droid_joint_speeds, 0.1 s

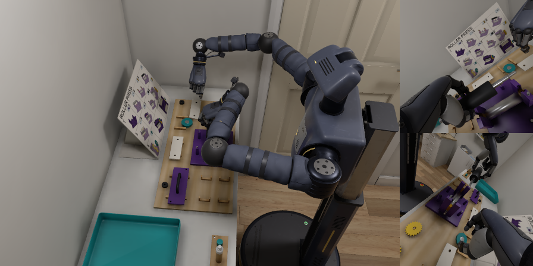R joints 90 55 -99 62 132 -82 -95, 560 -364 986, 0 0 -100, -11 99 0, 14, tips 15 26 124, 15 68 126, 6 43 74, -10 40 66, -21 39 60. L joints 91 -2 -90 99 55 -100 104, 468 -119 1042, 0 0 -100, -99 -11 0, 28, tips 15 -24 124, 24 -67 126, 7 -68 125, -10 -42 56, -22 -42 51. Torso joints 732. Base. Camera 293 947 2147, 14 -67 -73, -98 -20 0

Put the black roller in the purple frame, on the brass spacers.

[0.02, -0.01, 0.00, 0.02, -0.01, 0.01, 0.03, 0.85, 0.000, 0.000, 0.000, 0.000, 0.000, 0.000, 0.000, 0.000, 0.000, 0.000, 0.000, 0.000, 0.000, 0.000, 0.000, -0.40, -0.38, -0.15, -0.50, -0.39, 0.14, -0.03, 0.86, 0.000, 0.000, 0.000, 0.000, 0.000, 0.000, 0.000, 0.000, 0.000, 0.000, 0.000, 0.000, 0.000, 0.000, 0.000, -0.002, 0.000, 0.000, 0.00]
